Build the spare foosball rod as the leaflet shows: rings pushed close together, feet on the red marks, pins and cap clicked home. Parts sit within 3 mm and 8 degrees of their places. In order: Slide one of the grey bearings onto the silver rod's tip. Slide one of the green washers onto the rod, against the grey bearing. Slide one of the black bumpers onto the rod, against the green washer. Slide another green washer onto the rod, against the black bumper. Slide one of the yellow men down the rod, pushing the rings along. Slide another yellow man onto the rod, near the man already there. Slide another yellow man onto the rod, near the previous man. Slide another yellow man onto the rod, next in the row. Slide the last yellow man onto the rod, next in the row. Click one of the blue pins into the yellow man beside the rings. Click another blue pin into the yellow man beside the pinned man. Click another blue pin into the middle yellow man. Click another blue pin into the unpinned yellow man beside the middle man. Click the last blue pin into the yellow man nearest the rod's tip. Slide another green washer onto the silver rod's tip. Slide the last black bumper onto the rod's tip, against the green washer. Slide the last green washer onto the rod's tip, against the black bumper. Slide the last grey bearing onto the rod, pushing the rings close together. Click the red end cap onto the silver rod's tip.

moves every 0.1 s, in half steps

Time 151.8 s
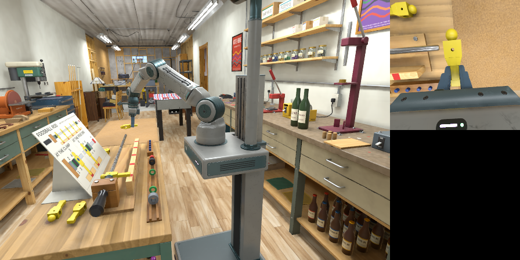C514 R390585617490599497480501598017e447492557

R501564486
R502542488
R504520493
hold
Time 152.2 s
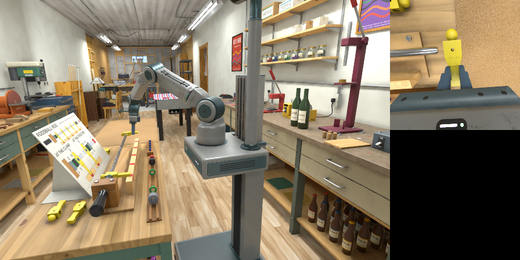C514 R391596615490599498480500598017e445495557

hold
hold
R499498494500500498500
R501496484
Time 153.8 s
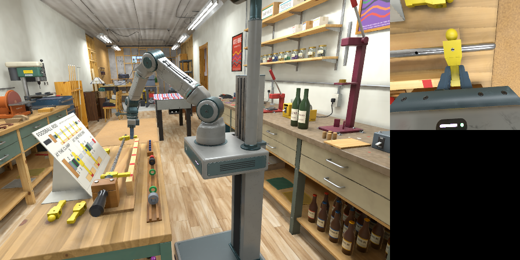C514 R396595586490600498480500598017e448479540

R520498390
R520500390
R520500390e513470435
R520498390
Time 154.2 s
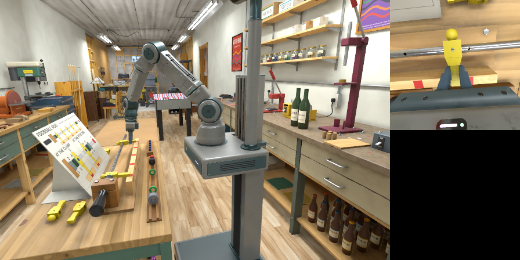C514 R401595562490600498480500598017e452471527

R520498390
R520500392
R520500392
R520498390
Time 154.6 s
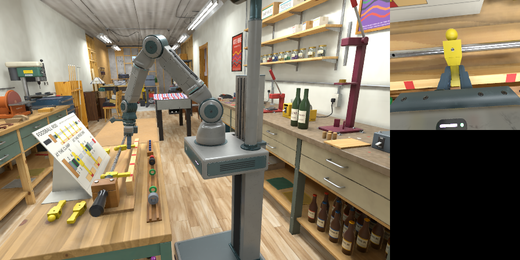C514 R405595538491600498480500598017e456466514

R520498390
R520500390
R520498390
R520498390
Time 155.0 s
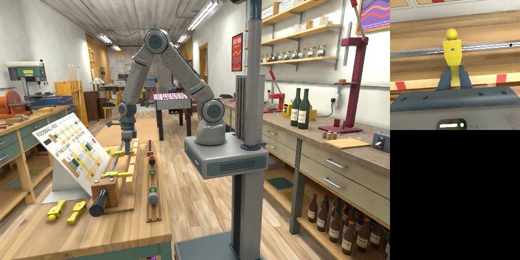C514 R410595514491600498480500598017e461463501

R520500392
R518500398
R515500415498500502500
R513500437
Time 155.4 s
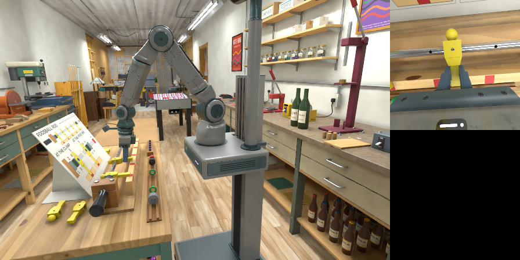C514 R415595492490600498480500598017e465462489

R509500453498500508500
R508504461498500512500
R505502476498500508500
hold
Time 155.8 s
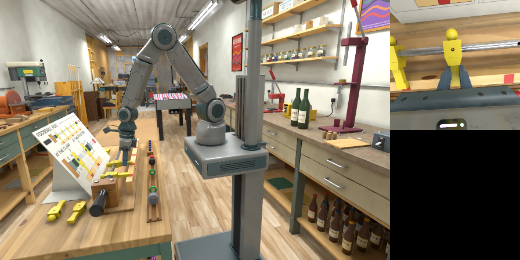C514 R416596484485599497480500598017e468461486

hold
hold
R500500500500500502513
hold
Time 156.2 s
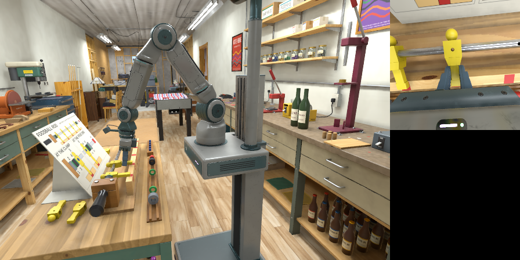C514 R416596484484599497480500598022e468461486

R500500502500500500500
hold
R500500500
hold
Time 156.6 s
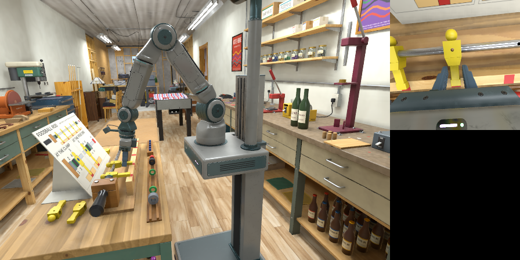C514 R416596484484599497480500598030e468461486

R500488498500504500500
R498466498500508500500e534486482
R493448482500518502508
R484442456499532504500
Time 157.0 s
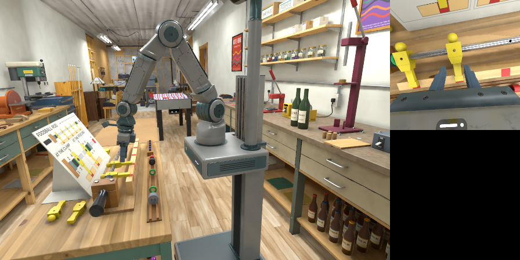C514 R416589482484599497487501599038e474459483

R473448431501544506500
R469462412501550506500
R467474402501552506500
R465482399503552507500
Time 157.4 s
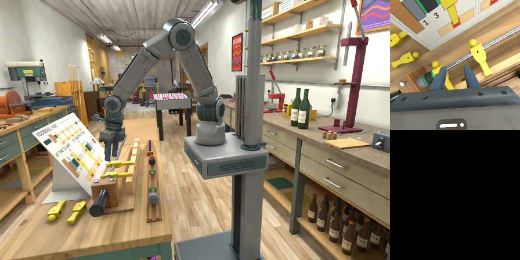C514 R409580465480598504523500597038e485463465

R465486399503552507500
R467488400503554507500
R467490402503554507500
R467490402503552505500
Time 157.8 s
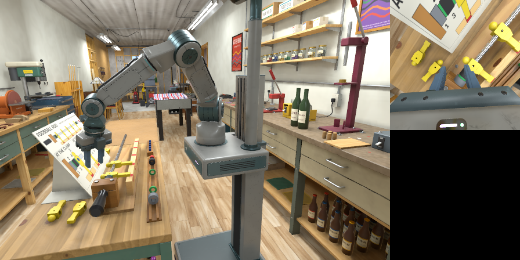C514 R401577440480596517563500577038e490477444

R467494402503552505500
R469502402503552505500
R473524409503552505500
R477550424504550503500
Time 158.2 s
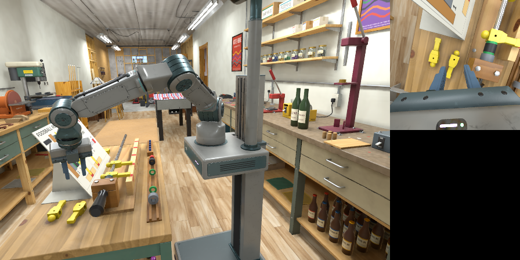C514 R396578422485595526586500551038e485497432

R484576446504548503500e451608472
R492592470504548503500e457602481
R498586487504544503500
R498566500502532500500
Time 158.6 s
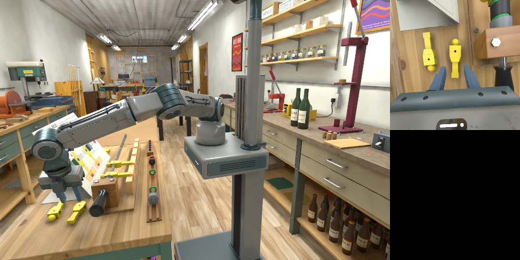C514 R394596413494594534598500518038e475519428

R500540502500520500500
R500516502
hold
hold
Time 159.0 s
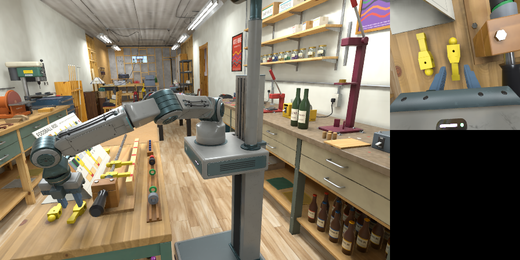C514 R394601414497594535600500509038e472523428

hold
hold
R500514500
R500530500
R498540500
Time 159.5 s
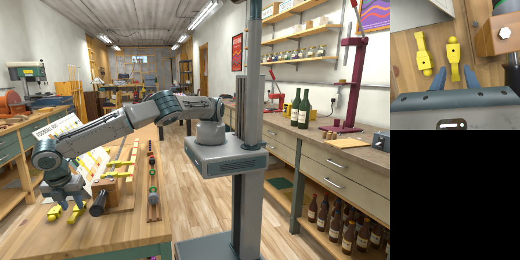C514 R394604413497594535600500509038e472525428

R498538502
R500534502
R500526502
R500516502
